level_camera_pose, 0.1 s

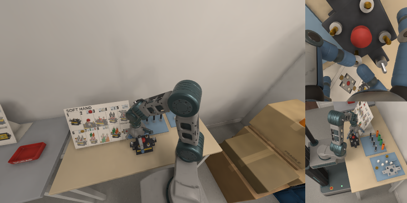R -100 658 362, -2 100 3, -93 0 -37, 10, tips 0 -14 128, 98 0 156, 0 15 127, -97 0 156. Base. Camera 747, 0 67 75, 100 0 0
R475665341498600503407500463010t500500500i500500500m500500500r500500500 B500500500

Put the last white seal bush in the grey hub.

R475667341500600504407501463000t500503498m500497497
